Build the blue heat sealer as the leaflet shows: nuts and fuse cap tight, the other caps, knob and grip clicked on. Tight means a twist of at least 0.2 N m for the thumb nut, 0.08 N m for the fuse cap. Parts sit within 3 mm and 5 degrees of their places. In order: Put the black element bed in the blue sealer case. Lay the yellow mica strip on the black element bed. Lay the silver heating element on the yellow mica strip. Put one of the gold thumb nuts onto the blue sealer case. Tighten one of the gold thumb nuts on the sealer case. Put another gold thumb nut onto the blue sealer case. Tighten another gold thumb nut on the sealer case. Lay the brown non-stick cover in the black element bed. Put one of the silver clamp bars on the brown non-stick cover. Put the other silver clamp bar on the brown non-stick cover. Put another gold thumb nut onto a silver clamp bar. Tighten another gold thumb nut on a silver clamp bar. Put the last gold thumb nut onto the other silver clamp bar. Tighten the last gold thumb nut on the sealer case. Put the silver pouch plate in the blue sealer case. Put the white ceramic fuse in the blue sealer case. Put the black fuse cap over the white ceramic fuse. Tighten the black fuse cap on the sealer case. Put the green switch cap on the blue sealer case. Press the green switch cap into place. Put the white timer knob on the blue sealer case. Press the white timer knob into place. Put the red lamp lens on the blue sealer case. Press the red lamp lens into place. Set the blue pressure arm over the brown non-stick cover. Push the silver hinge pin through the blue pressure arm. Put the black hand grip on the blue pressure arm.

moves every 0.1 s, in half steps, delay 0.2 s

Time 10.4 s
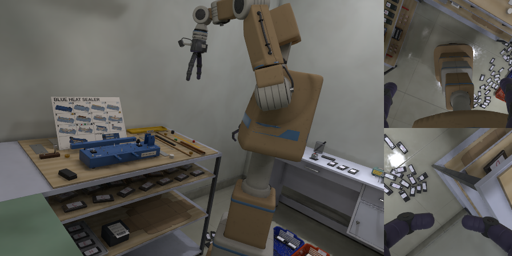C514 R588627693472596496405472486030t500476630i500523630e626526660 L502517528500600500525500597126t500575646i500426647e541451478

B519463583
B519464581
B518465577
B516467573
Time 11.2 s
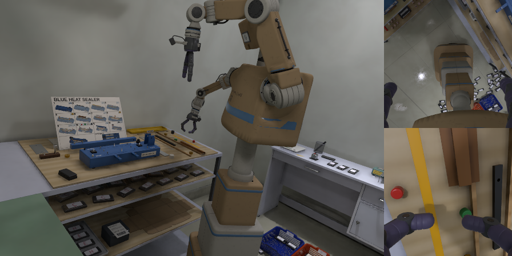C514 R500627706477596484421472445030t500476630i500523630e550526692 L496517520500600500479500598126t500575646i500426647e553451491

B509482540
B506486531
B504490522
B502494512
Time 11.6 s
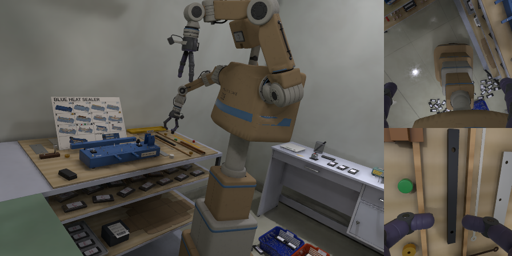C514 R474627701480596481429472435030t500476630i500523630e528526695 L495517517500600500466500594126t500575646i500426647e555451496

hold
hold
hold
hold
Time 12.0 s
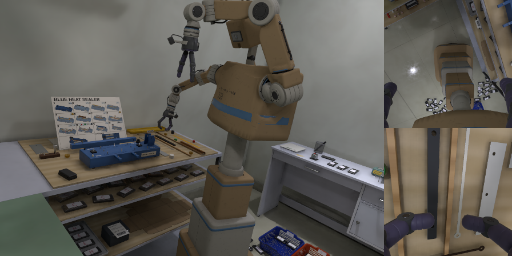C514 R468627700480596481431472433030t500476630i500523630e524526695 L495516516500600500463500593126t500575646i500426647e556451497

hold
R505516502504502498500e468478497
R510536502e439464490
R515550493503500497500e422476478
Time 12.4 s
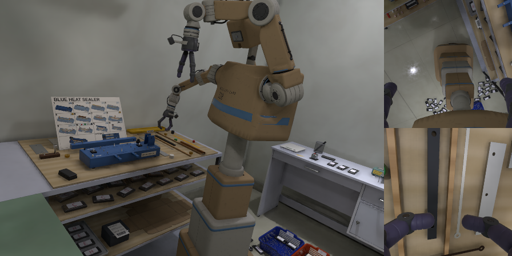C514 R468627700480596481431472433030t500476630i500523630e522524695 L495517516500600500463500593126t500575646i500426647e555451497

R514560492503502497500e418506469
R515564493503502497500e427536464
R512550492
R508526494
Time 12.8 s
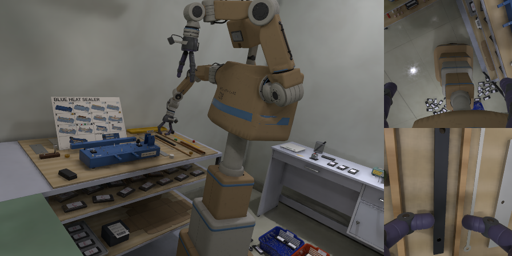C514 R470640700483597484430476433030t500476630i500523630e506524689 L495517516500600500463500593126t500575646i500426647e555451497

R508508499
Rt500497501
Rt500496502
Rt500495502
